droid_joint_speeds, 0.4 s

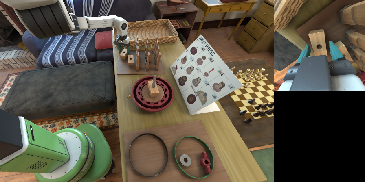R joints -83 62 97 71 -65 -75 -29, 724 325 53, 0 0 -100, 58 -82 0, 66. Torso joints 552. Base. Camera 330 -452 705, 32 48 -82, 82 -57 -1

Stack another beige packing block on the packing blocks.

[0.01, -0.03, 0.00, -0.04, 0.02, 0.03, 0.02, 0.61, 0.000, 0.000, 0.000, 0.000]
